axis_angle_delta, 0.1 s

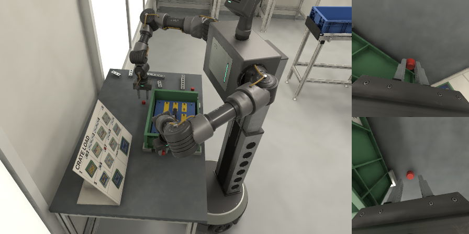R 437 -351 55, 0 0 -100, 95 -32 0, 40. L 421 110 53, 4 -20 -98, 98 20 0, 23. Base. Camera 635 927 1096, -23 -69 -68, -96 27 5

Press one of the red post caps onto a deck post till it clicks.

right position: 0.0 0.0 0.0
left position: 0.0 0.0 0.4; rotation: 0.18 0.98 0.03 0.1; gripper: 0.0
base: 0.0 0.0 0.0
